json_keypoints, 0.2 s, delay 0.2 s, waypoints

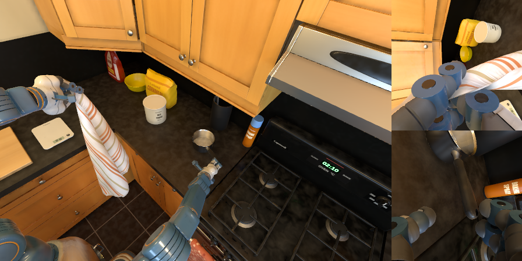R 772 -52 1023, 80 28 -53, 60 -32 73, 49, tips 0 -37 115, 15 35 118, -15 35 117. L 416 308 1483, 78 45 -42, -28 -36 -89, 0, tips 0 -3 112, 24 1 114, -24 3 113. Camera 296 -293 1870, 53 41 -74, 67 -74 8
{"right": {"points": [676.3, -85.5, 1086.5, 751.6, -40.3, 997.8, 793.1, -62.7, 1048.5], "thumb": [0.0, -36.5, 115.4], "index": [14.8, 35.5, 117.7], "middle": [-15.1, 35.1, 117.5]}, "left": {"points": [322.2, 253.2, 1533.5, 413.5, 304.0, 1473.6, 419.0, 311.2, 1491.4], "thumb": [0.0, -2.6, 111.6], "index": [23.6, 1.2, 114.3], "middle": [-24.0, 2.9, 113.2]}}

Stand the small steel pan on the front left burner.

{"right": {"points": [673.7, -94.5, 1067.5, 761.0, -57.4, 986.3, 793.2, -64.5, 1047.2], "thumb": [0.0, -36.9, 115.0], "index": [14.8, 35.0, 117.0], "middle": [-15.1, 35.4, 117.6]}, "left": {"points": [321.8, 252.9, 1534.0, 413.1, 303.8, 1474.1, 418.6, 310.9, 1491.9], "thumb": [0.0, -13.9, 101.9], "index": [15.5, 11.3, 107.8], "middle": [-15.5, 11.0, 107.9]}}
